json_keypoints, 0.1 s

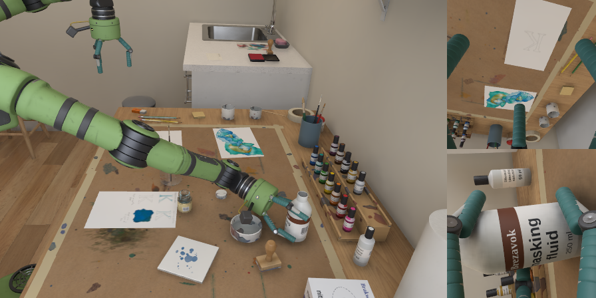R 504 -712 52, 14 -96 -24, -58 12 -81, 74. L 441 -30 293, 0 0 -100, 0 100 0, 102. Camera -114 -975 622, 66 56 -50, 67 -74 4
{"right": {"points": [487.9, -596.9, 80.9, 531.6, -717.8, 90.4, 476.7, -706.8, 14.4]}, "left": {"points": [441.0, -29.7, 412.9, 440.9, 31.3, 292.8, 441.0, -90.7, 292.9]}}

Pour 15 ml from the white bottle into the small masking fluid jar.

{"right": {"points": [484.8, -593.4, 98.7, 530.1, -713.4, 107.5, 475.5, -703.7, 33.3]}, "left": {"points": [441.2, -29.9, 412.8, 441.2, 31.1, 292.7, 441.3, -90.9, 292.8]}}
